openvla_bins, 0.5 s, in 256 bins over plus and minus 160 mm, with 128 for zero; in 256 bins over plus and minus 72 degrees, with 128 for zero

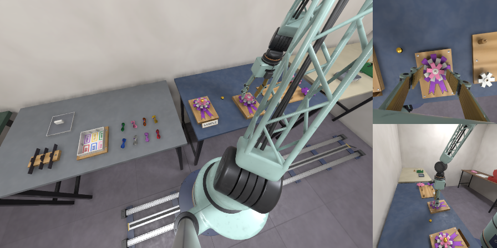R 440 -206 855, 0 54 84, 100 -3 2, 80. Base. Camera 689, 0 -54 -84

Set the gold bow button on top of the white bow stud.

55 100 125 128 128 128 79 128 128 128
